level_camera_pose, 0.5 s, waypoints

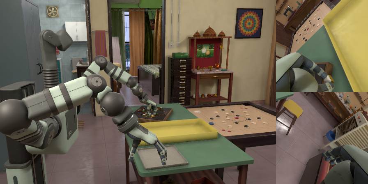R 22 360 656, 0 100 1, 100 0 -4, 81, tips 13 -10 103, 18 89 104, 3 90 105, -11 90 102. L 88 505 1503, 2 100 -1, -89 1 -46, 4, tips 13 -27 104, 13 -51 105, 5 -38 52, -8 -35 47. Base. Camera 595, 0 23 97, 100 1 0
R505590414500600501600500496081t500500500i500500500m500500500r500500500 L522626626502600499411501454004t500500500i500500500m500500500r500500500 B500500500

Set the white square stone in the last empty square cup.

R506590414 L525629651502600499409501460000t501493498i501507498m500500501
